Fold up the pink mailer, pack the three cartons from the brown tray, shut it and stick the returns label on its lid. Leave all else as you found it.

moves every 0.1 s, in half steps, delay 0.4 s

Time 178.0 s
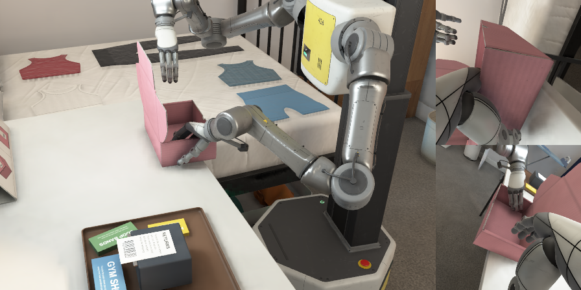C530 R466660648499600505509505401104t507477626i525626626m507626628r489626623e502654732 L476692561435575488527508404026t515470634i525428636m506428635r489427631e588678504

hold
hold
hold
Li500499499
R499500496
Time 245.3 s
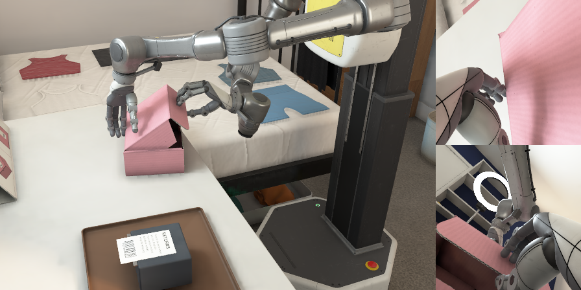C530 R479663584409538482463407492028t515526635i524572635m506570632r489571631e529673682 L440672565516585450554450432098t509506634i524391635m506392636r488391632e521595537

Rm500501500
Ri501501500 L508498504i503504501
Rt500500501m501501501 Li502503500
hold
L509500503507500502500i501502500
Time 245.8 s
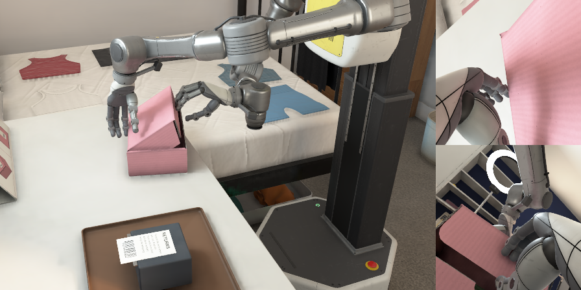C530 R479667584419556483445417488033t515526633i525575635m506576635r489576631e532674682 L441672565517585450553450432096t509506634i528395636m506392636r488391632e521595536

R499500498501500497500i500502501 L511502503513494507500i501501500
R505508494501500491500 L513504500515490508500i501500500
R510518491503500482500 L513504500513492507500i500499500
R512522492504500478500i500502500 L513502500510494505500
R510522497504500480500 L511502501510494505500i500499500e510502478
R509520501503500484500 L509502501510494505500i501499500
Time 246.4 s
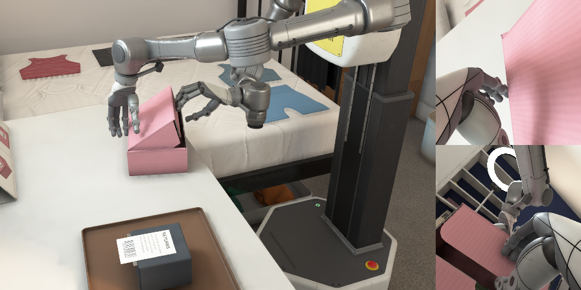C530 R479667584419557484444418488033t514526634i525575635m507575635r489576631e532674682 L441673566516587454556454431096t509506634i527395636m506392636r488391632e523596533

R507518502503500489500m499501501 L507502502508496504500i501499500
R506516500502500493500 L507504502508496504500
R504514501 L508504500508496504500i500499500
R509506503i500499500 L508506500508496506500
R516498505m500503501e501498504 L508506500509494508500
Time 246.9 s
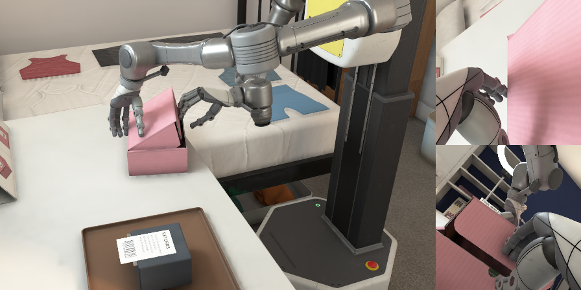C530 R482673583429569486432428486034t514526634i525577636m507575635r489576631e537676680 L443674566513592463564464432098t509506634i526393636m506392636r488391632e526597525

R519486509499500498500i500499500m500503500e501498504 L510508499509494508500
R516478510501500496500e503500501 L510510499509496510500t501496501i499500500
R500476508502500487500e498500492 L510512497512496511500
R478480503505500477500m501502500 L509512495514496510500t501495501
R465496503505500475500 L508512498512498511500t501495501
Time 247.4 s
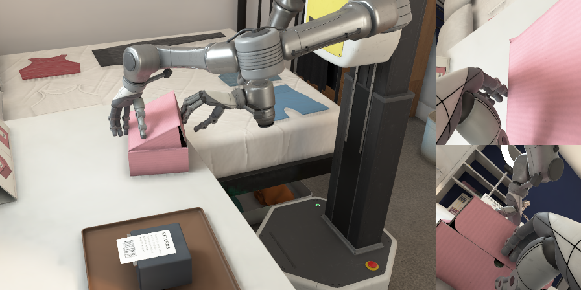C530 R485676584432572486430430485033t514526634i525575635m506575636r489576631e539677680 L444674566510594469567470432100t509509633i526392636m506392636r488391632e528598521

R466514504504500480500 L506510498511500509500
R475524506502500487500i500504501 L504504501508500506500t501496501
R485528505502500493500m500501501 L502492499i503503501
R492524502i501508501m500498500 L501468496i503504501
R499518503 L500442492i502503501
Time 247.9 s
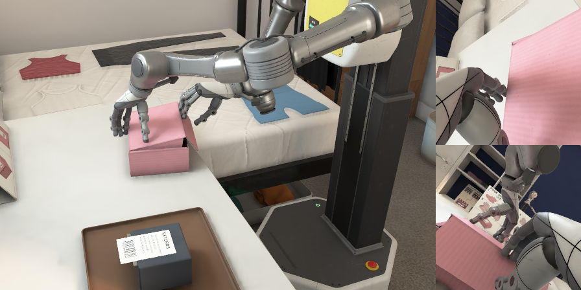C530 R483673586443581488421441483032t514526634i525572635m507575635r489576631e538676678 L444676565503597477571482432100t509507633i524391635m506392636r488391632e533601515

R501510502i500502500 L510432472506502511500t500497500i500501500m500504500r500503500
R501502502m499496501 L525436446511502522500t501497500i499499500m500505500r500505500
R503486503t500503499i500499500m499499500r500499500e491498497 L537448425515502529500t501494500m500508500r500508500
R504468507t500499500i500498500m499497500r500500501e488496495 L544454419516502531500t501492500m500509500r500509500
R502452520501498497500t500499500i500497500e485492505 L545462423516502531500t502491500m500510500r500510500
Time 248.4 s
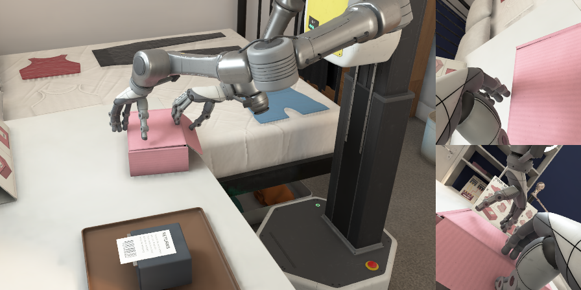C530 R480677586447584489418446483036t514526634i525578635m507579635r489576631e537676679 L444670564500598480572486432095t510503634i526392636m506392636r488391632e535599512

R497444537501492496500t500499500i500499500m500499500e480488523 L545466429516504531500t501491500m500511500r500510500
R488444561501484491500t500501500i500499500r500499500e469484556 L532478450512504524500t500498500i500503501m500501500r500500499
R480444584504474486500t500507499i500497499m500499500r500498500e462474585 L516490476t500503500i500501500m500501500r500500499
R475452594505468484500t501511498i499494499m500497499e458464607 Lt500501500i500502500m500502500r500502500
R474460592506466486500t500499500i500499500m500499500e461452617 L499500503500500500500t500498500i500505499m500504500r500506500
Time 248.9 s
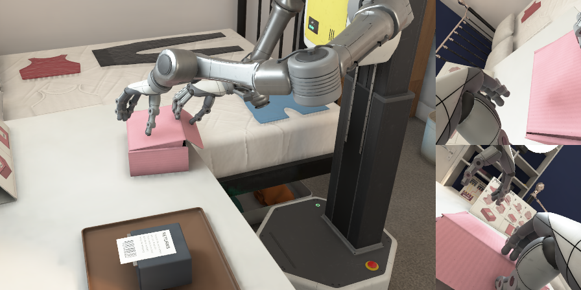C530 R480672588449585489417448482034t515526634i525577636m506576635r489576632e535676679 L452656547475597492571512430080t511494634i525391636m506404636r489403632e557598489

R478468582505466490500t499497500r500499500e467442622 Lt500498500i500508500
R481476573504466492500t499500500i501500500m500499500r500498500e475432621 L504498501t500498500i500510500r500502500
R481484567504466492500t500500501i500499500 Lt500498500i500510500
R479486565506464492500t500501500m500499500r500498500 L503498501i500510500
R478488564506464492500t500498500i500501500 Lt500497500i500503500
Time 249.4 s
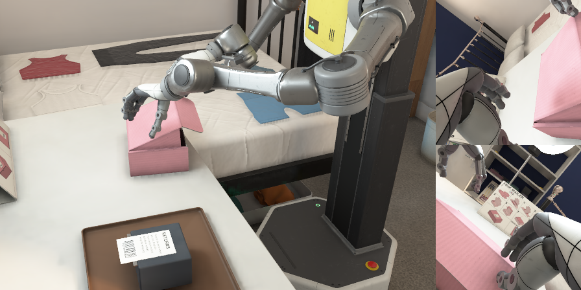C530 R475659608463591482419458460024t516533633i524572635m506574635r489574632e526668703 L455654540465594498568523430073t512491634i524395636m506410636r489409631e567600483

R479488559505464494500t500501500i500498500m500497500r500498500 Li500503500
R479490555503464495500t500503500m500499500 Lt500492499i500504499m500503499
R480492550503464495500t500498500i500501500 Lt500501500i500499500m500501500
R480494544503464497500t500501500i500499500m500498500 Lt500501500i501500500
R479494540503464497500t500503500i500498500m500499500r500499500 Li500499500
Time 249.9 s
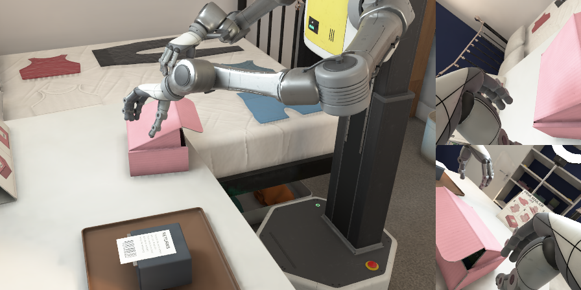C530 R470655625476594477434467433027t515530634i525573635m506574635r489572632e521646734 L456654540465594498568523430062t512488634i524410636m506411636r489411631e567600483

R481496533503464497500t500499500i500501500m500500501
R481496527501464497500t500501500i500498500m500498500
R485498517499474498500t500505499i499497499m500498499
R492498509t500499500i500501500m500499499
R501500502500498500500t500500501i500499500m500499500
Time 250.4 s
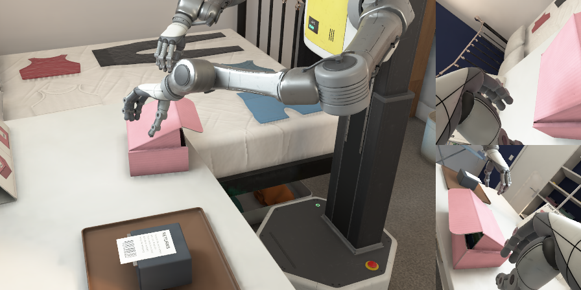C530 R465653638488596475460472413023t515532634i525571635m506571635r489570632e519615752 L456654540465594498568523430059t512487634i525411636m506412636r489411631e567600483

Rt500504499i500497500m500499500
R502498499t500499500i500501500m500501500
Rt500499500i500500501m500500501
Rm500500501
Ri500499500 L503500497
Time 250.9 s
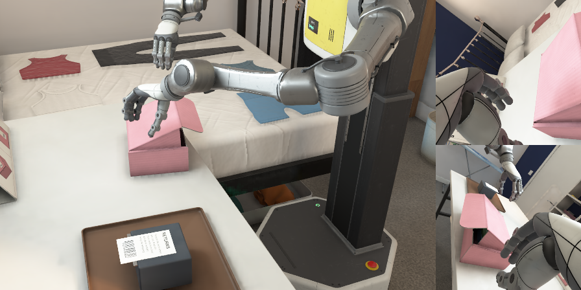C530 R463652642493596473477472407022t516532634i525570635m506569635r489570632e515601754 L455654540465594498568523430059t512487634i524411635m506412636r489411631e567600483

hold
L504498499
hold
hold
R488498495506506498500t500498500i500502500m500502500r500502500 L536496501508486498500t500498500i500502500m500503500r500502500
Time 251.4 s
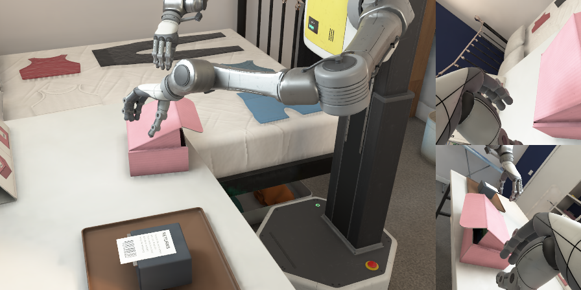C530 R463653642493596473477472407020t516532634i525569636m506569636r489570632e515601754 L455654540465594498568523430059t512487634i524411635m506412636r489411631e567600483

R474498491511512494500 L570496503515472495500t500496500m500501500r500505500
R471496486513514494500t499496500i500504500m500504500r500504500 L585496503518468497500t501486498i500508499m500504499r500506500
R470496484513512496500t500498500i500502500m500502500r500501500 L583496503519468500500t500498500i500502500m500503500r500502500
R470498484513510494500t499496500i500504500m500504500r500504500 L580498506520468502500t500498500i500504500m500505500r500503500
R467498483513510494500t500499500i500501500m500501500r500501500 L578498507520468504500t500499500i500504500m500505500r500505500
R469498480513510494500t499496500i500504500m500504500r500505500 L576500510519468509500m500505500
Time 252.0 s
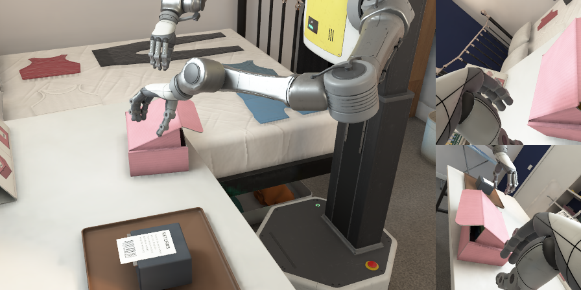C530 R460653641494597477472476407023t515531634i525570635m506570636r489571632e513602752 L463653540467594499575525439056t513485634i524412635m506413636r489413631e574604481

R470498478513510496500t500499500i500501500m500501500r500501500 L573500511518468511500t501496500i500504500m500505500r500505500
R472496477513508496500t499496500i500505500m500505500r500504500 L568500510515470514500t500497500i500504500m500504500r500504500e572582528
R471498475515506493500t500499500i500501500m500501500r500501500 L562502510510470518500t500498500i500501500m500501500e568584537
R473498473515506493500t499496500i500504500m500504500r500504500 L554504512507470521500t500490498i500505499m500503499r500501500
R473498473513504494500t500498500i500501500m500501500r500501500 L547506517505472522500t500501500i501500500m500501500
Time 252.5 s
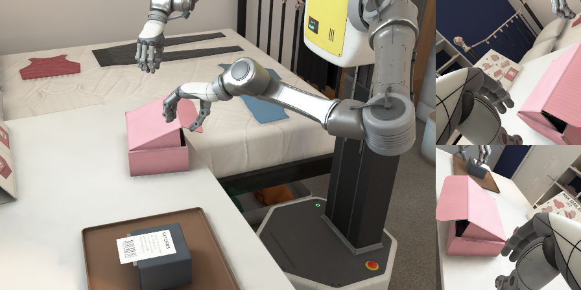C530 R451653637499599489462489408031t515527634i525574635m506574636r489575632e504606743 L483652542463593506588537468042t514478634i524420635m506420635r489420631e595623479

R475498472513504494500t499495500i500504500m500504500r500504500 L542510527501474525500t500499500i500501500
R477498474513504494500t500499500i500501500m500501500r500501499 L537516537498474528500t500495499i500503500m500502500
R481496472513502496500t499496500i500504500m500504500r500504499 L531522547496474528500t500501500i500499500m500499500e545608618
R483496472513500496500t500499500i500501500m500501500r500501500 L527528552497476530500t500497500i500501500m500501500e548596627
R482498470513500494500t499496500i500504500m500504500r500504500 L521530559496478533500t499505501i500498500m500499500e553582636
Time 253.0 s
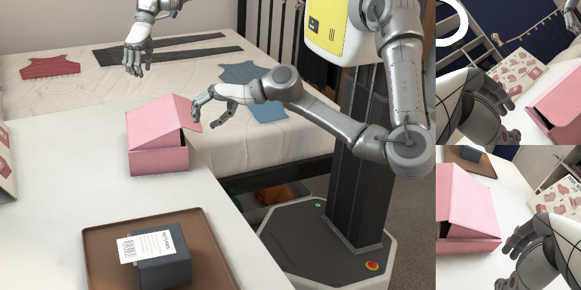C530 R443653631505600502456504410040t514523634i525579635m506579636r489580632e494606730 L497653545447585503585553496030t515471633i525425635m506425635r489424631e613646491

R482498470513500494500t500499500i500501500m500501500r500501500 L517534562494482533500i500500501e553564634
R483498467513500496500t499496500i500504500m500504500r500504500 L510536564492486534500e545544616
R487500466513500496500t500499500i500501500m500501499r500501500 L504540566492492536500e526528582
R489500464511498496500t499496500i500504500m500504500r500504500 L494546569492500536500e494512535
R490504461512498498500t500499500i500501500m500501500r500501500 L486552569492506536500e463504495
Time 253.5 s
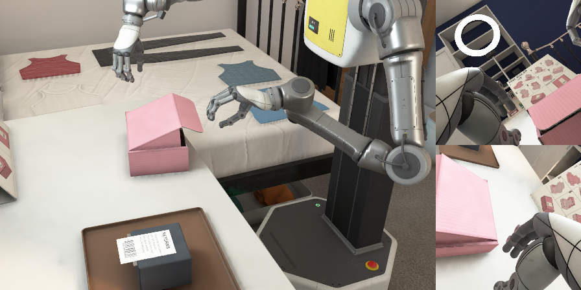C530 R437653623511598514456517412047t513519634i525582635m507583636r489583631e485605716 L504658556428568487567574512030t515471633i525425635m506425635r489424631e627672522

R491508452513496500500t499496500i500504500m500504500r500504500 L481552567492510534500
R496514447515494502500t500499500i500501500m500501500r500501500 L479548561493512532500
R497518438516490503500t499496500i500504500m500504500r500504500 L486532542496510520500
R499520431516488505500t500499500i500501500m500501500r500501500 L494514521499508509500
R503524424519488507500t499496500i500504500m500504500r500504500 L500502508
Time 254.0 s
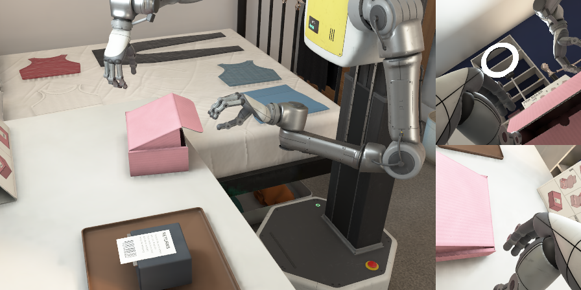C530 R433653615516596525457529414055t513515634i525587635m507587636r489587631e480603700 L503667573411540478539592510034t514474634i525424636m506424635r489424631e630678539

R504526421519488507500t500499500i500501500m500501500r500501500 L503498501500502500500
R506528418518486509500t499495500i500504500m500504500r500504500
R507526422516486510500t499493500i500507500m500506500r500507500
R506516452511490507500t498490500i500510500m500510500r500510500
R503504484t498490500i500511500m500511500r500511500
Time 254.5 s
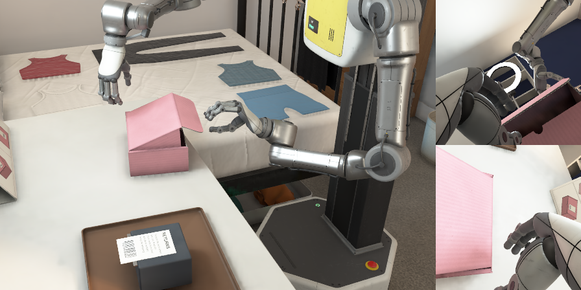C530 R432659598511591541464542417062t512512634i525590635m507590635r489591631e477603676 L500674582405524482524597505034t514474634i525425636m506424635r489424631e620679536

Rt498490499i500510500m500511500r500510500
hold
R503498501
hold
hold
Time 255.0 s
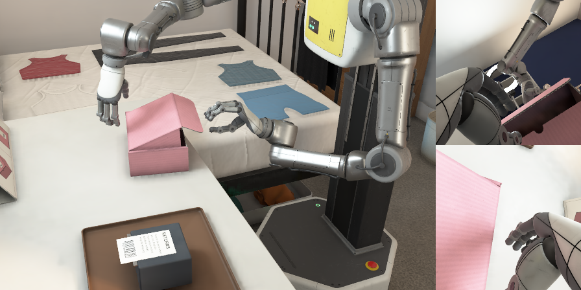C530 R432664584503585552469550419085t510501634i525602635m507601636r489602631e479603655 L500674582405524483524597505034t514474634i525425636m506424635r489424631e620679536

R504498499
hold
hold
hold
R509524503498498501500 L480490498
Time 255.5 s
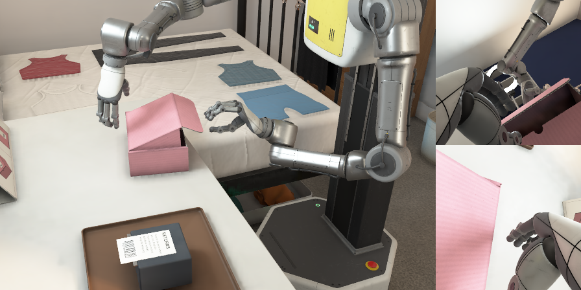C530 R432664584502586552469550419097t509495633i525608635m507608636r489608631e479603655 L500674582405524483524597504034t514474634i525425636m506424635r489424631e620679536

R516546505498494501500 L460480494t500499500i500503499m500501500r500501500
R519542507500492500500e502518506 L451476492t501496500i500504499m500504500r500505500
R518524505500492500500e500508506 L455476491t501494501i500505500m500506501r500506500
R518508505500494500500 L471482494t501492500i500507500m500508500r500508500
R514502504500496500500 L484488497t501496500i500504500m500505500r500505500
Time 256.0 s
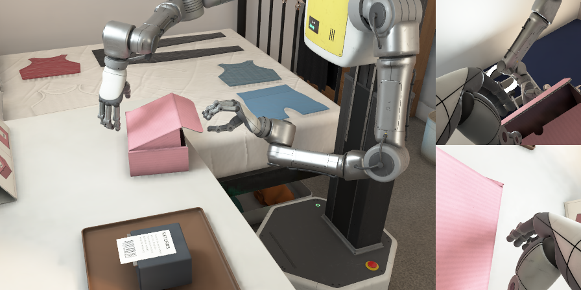C530 R434667584502586551470549418097t509495633i525608635m507608636r489608631e479604656 L497673582405524483524597504034t514474634i525425636m506424635r489424631e619679536

R508500504 L491492499t501496500i500505500m500506500r500505500
Lt500497500i500504500m500505500r500505500
R503500501 L500496500t501497500i500504500m500505500r500505500
L501494502t501496500i500505500m500506500r500505500
L501494502t500501500i500504500m500501500r500505500
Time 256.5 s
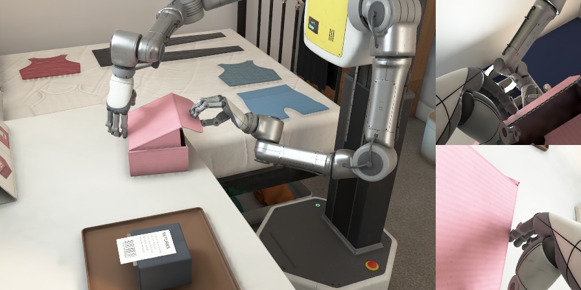C530 R437672584498586551475549417098t509495633i525608635m507608636r489608631e479607659 L488669580405524483524597504018t516467634i525433635m506433635r489432631e611679537

L500494500i500505500m500500499r500505500
L496484499499500503500i500505500r500505500
R503498501 L494474500500500506500t501490498i499503499m500504499
L489470499499500509500t503477493i498508496m500507498
L482470497499500509500t504467487i497514493m500510496
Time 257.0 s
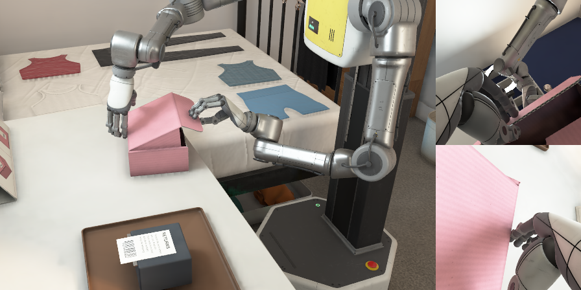C530 R437673584499586551474549417098t509495633i524608635m507608636r489608631e480608659 L487668580405524483524597504011t516466635i525439636m506438636r489440631e611679537

L474476496t503470486i497517492m499510495r500507497
L465486496499500503500t502474489i497517492m499511495r500508496
Ri503498501 L467496496t502475489
L472502496t501477490i499514493m500509496r500505498
Ri504495502 L481508500502500493500t500484494i500510496m500507498r500504499
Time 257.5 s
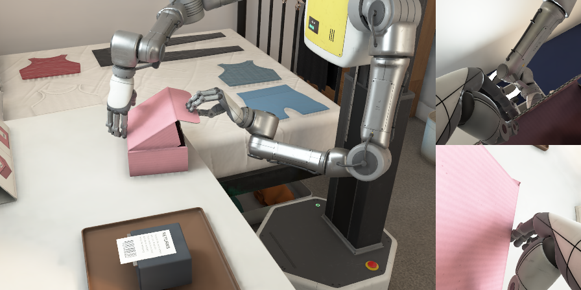C530 R437673585499586551474549417098t509495633i523609635m507608636r489608631e479608659 L484661579403518482518598503001t517458633i524441635m507440635r489442632e607678536

Ri506493502 L487512506503500491500t500490497i500506498m500505499r500502499
Ri507492502 L489514512505502488500t500496499i499502500m500502500r500501500
Ri508492502 L489516512504502486500t500498499i499499500m500499500r500499500
Ri506493502 L492516507503502484500r500499500
Ri507493502 L492516502503502484500m500501500
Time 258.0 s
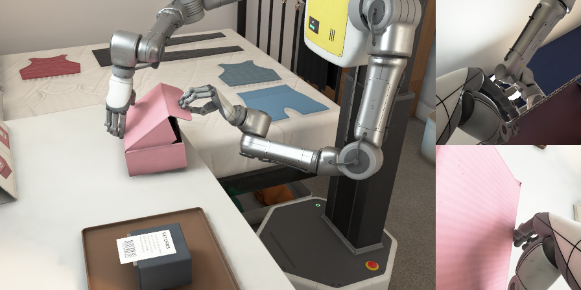C530 R436672585499586551472549417100t509494633i520613634m506609636r489608631e480608659 L479659579403516481516599502004t517461633i525442634m506440634r488443632e601677536

Ri507493502 L494514502504502486500i499501500m500502500
Ri508493502 L494514502503502484500t502492498i499499500m500501500r500499499
L494516502503502482500t501494497i499494499m500496500r500492500
L496516501504500480500t502490497i500496499m500499500r501494499e517510533
Ri507493501 L497516499505500477500t502492497i500494499m500497500r501491500
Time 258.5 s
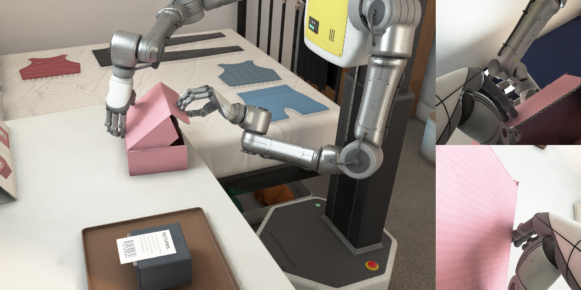C530 R436673585499586551472549417098t509494633i523609635m507608636r489608631e480608659 L478661580405525482525597505017t515471635i524439635m506436635r488440632e603679539

L500514500505500475500t501497498i501492500m501495500r500492500e515508533
Ri503497500 L503512501505500475500t499506501i501492501m501491501r500491500e505504517
Ri502498500 L503510501505500475500t498508502i501493501m501491501r500494500e500504515
Ri502499500 L500510500504500480500t499507502i501496501m500493501e496502514
Ri501499500 L500510500503500482500i501497501e492500509
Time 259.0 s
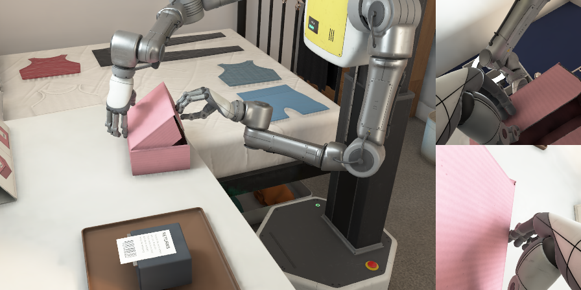C530 R437673585499586551473549417096t509494633i528605636m507608636r489608631e479608659 L478666581410540483540592507017t516465633i523431634m506431634r489431631e607681546

Ri501500500
Ri501500500 L500504500500500494500i501499500m500499501
Ri500501500 Lm500501501
Ri499501500 Li501500500
Ri499501500 Lm500501501
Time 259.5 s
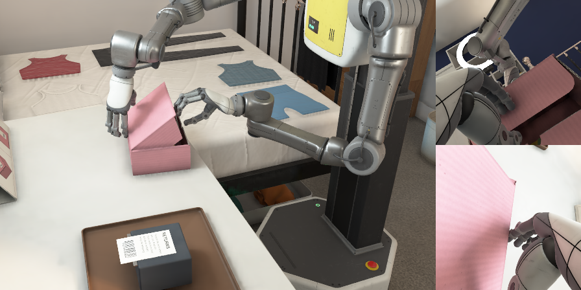C530 R437673585499586551474549417096t509494633i528605636m507608636r489608631e480608659 L479668581419556485555583510036t515474634i525423636m507421635r489424631e608682549

R506500505492502500500i499501500 Lm500501500e491498490
R509504508486506502500i499502500 L501502502e486496483
R509504510487508504500 L502506508502500493500i499500500m500501500e484496488
R508502506489508504500 L504512511503500484500e484498497
R506502505490506503500 L506516511503500482500e487498504
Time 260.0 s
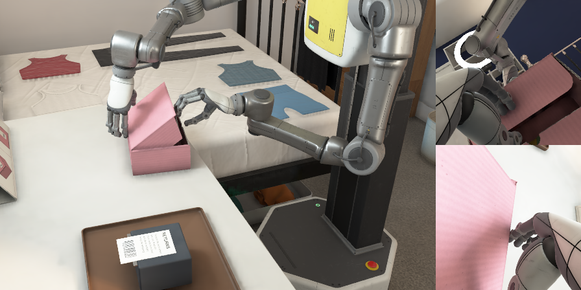C530 R437673584499586551474549417097t509494633i526606636m507608636r489608631e480608659 L479669581419557485556582510035t514474635i526424636m506423636r489424631e608682550

R506502505492504500500 L507516508503500484500
R505504503494504502500 L506514505502500485500
R505504503494504502500i501498500 L505512503500500487500
R505502503494504502500t500500501 L507512502501500491500
R506504505494504502500 L507512502502500493500
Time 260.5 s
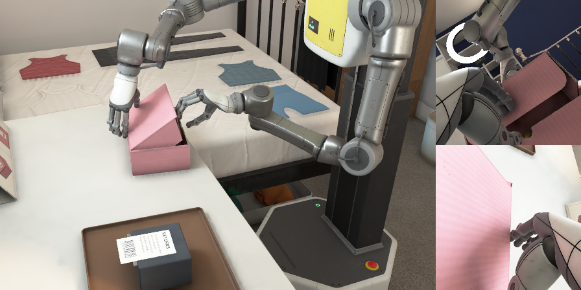C530 R438674586499591541467538414099t509494633i525609635m507608636r489608631e479611668 L480672583425565487564576512033t514474635i525425635m506425635r489424631e605681548

R506504505492504502500 L507508502m501497501
L507506502
R507502502496502501500i501498500r500499500 L507504502499500498500m500496501
Rt500505501i500496501m500499500r500496500 Li500501500m500496501
R504502501t500509502i500495501m500498500r500495500 L500500500m500496500
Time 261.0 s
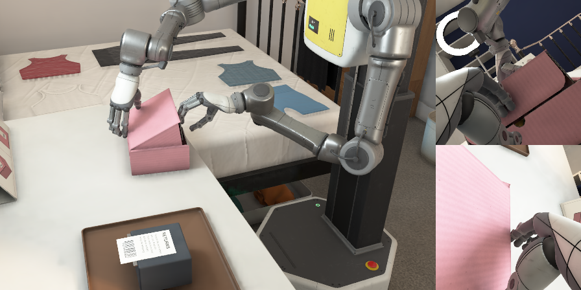C530 R439675586499593537463534413099t509493634i524608635m507608636r489608631e479613671 L482675584431571488570570513033t514474635i525424635m506427635r489424631e606681549

Rt500508502 Lm500495500
Rt500507502r500498500 Li500499500
R505504503496502501500t500506501 L500502500i500499500
R505504503494504502500t500507501m500499500 L500506500m500494502
R506506505492504502500t500511502i501494501m500498500 L500508500
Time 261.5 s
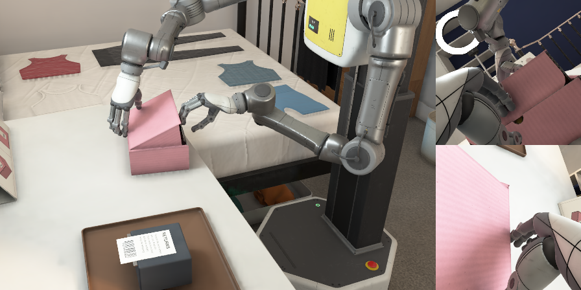C530 R439675586499594535462532413097t509493634i524607635m507607636r489604631e480614673 L483676584431572488571570513032t514474635i525425635m506426635r489424631e607682549

R506506505492504502500t500511502 L499508498
R506508505492504502500t500510502r500499500
R507510502492504502500t500507501i501496501 L497502499
R508512504492502502500t500505501i501498501m500501500 L500500500m501493502
R508512504490502503500t500504500i501499500r500499500
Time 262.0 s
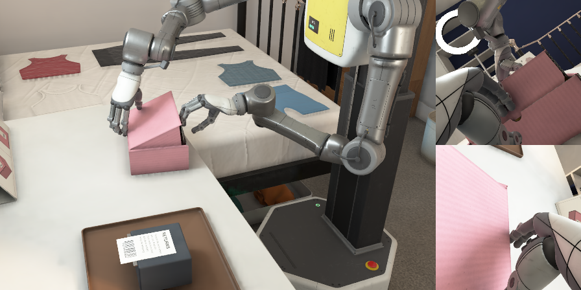C530 R439674586499594533459529413095t509494634i524605636m507605636r489603631e480614674 L483677584431572488571570513033t514474635i525424635m506426635r489424631e607682549

R508512504490502503500t500503501m500502500 Lm501492502
R508512504i501500500 L502500499
R508512504494500502500t500502501 Lm500491502
Rt500502500 L500498500
Rt500505501i501498500m500499500
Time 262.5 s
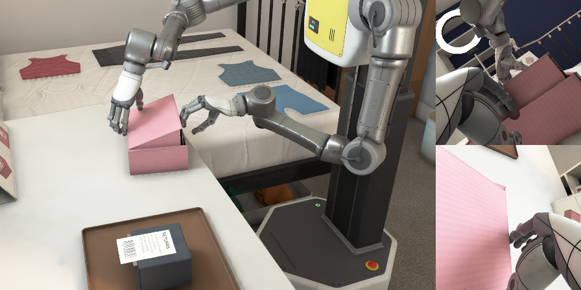C530 R439675586497596529457525413096t509493634i524605636m507606636r489602631e480616677 L483678584431572488571570513033t514474635i525424635m507426635r489424631e608682549

Rt500509501i501496500m500498500 Lm500491501
Rt500509502
Rt500506501i501498500m499500500 L502496499
Rt500505501i501499501m500501500 L515486500
Rt500503501 L525472499
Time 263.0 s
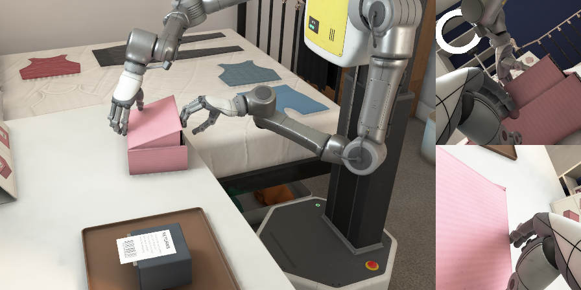C530 R439675586497596528457524413097t509493634i523605636m507606636r489602631e480616678 L483678584431572488571570513033t514474635i525424635m507426636r489424631e608682549

Ri502500501m500501500 L518452497501498491500e485498492
Rt500502500i502499500m500501500 L502436493503498484500m500505499e451494490
Rt500503500 L480444490503500482500m500507499e426486477
Rt500506501i501497500m500499500 L465464488501500483500e416478466
Rt500505501 L460482485502500487500e428478472
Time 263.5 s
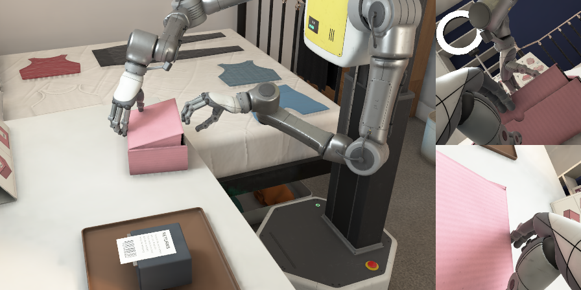C530 R440676587497596527456523413096t509493634i523606636m506606636r489602631e481617678 L486674584432572488571569513037t514474635i525424635m507417636r489424631e610682549

Rt500504501i501499500m501500500 L464496486503500489500
Rt500504501m500501500 L480516490501500491500
R503504503496500501500t500503501i501500500 L496534493500500494500
R503506503496502501500 L506540494501500496500
R504506505494504502500i501500500 L509536495e522508510
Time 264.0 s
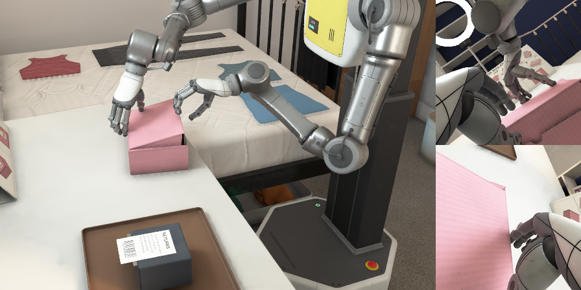C530 R440676587497596527456523413097t509492633i524605636m506606636r489602631e481617679 L479665580443582490580558515034t514474635i525424635m507424636r489424631e593678543

R504506505492504502500t500502500i501500500 L508532498499500498500e521508512
R503504503493502504500t500501500 L506530500
R503504503495500504500m500501500 L504526501m499502500
R501498502495500504500 L504522501
R497476503 Lm500503499
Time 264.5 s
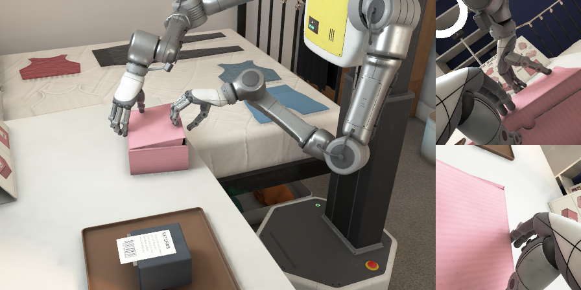C530 R440676587497597524454520414096t509494634i524606635m506607636r489602631e481618680 L479674579447584490583554515034t514474635i525424635m507423636r489424631e594678544

R493456504i500502500m500501500r500507500 Lm500503499
R495456504 L502496499m500504499
R497468503 L503486497
L505462496
R502494499 L509446495m500499500
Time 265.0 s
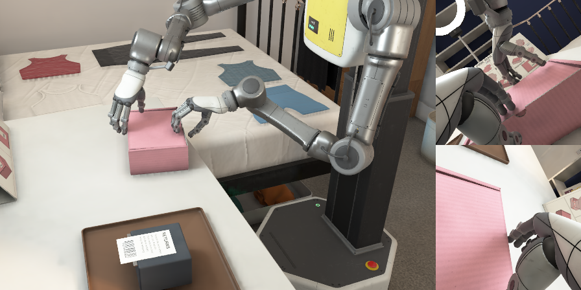C530 R439674588494598520453515413096t509494634i525606635m506607636r489602631e482620683 L479679579448585490583553515035t514474635i525424635m506423636r489424631e598679545

L508458498
hold
hold
hold
hold
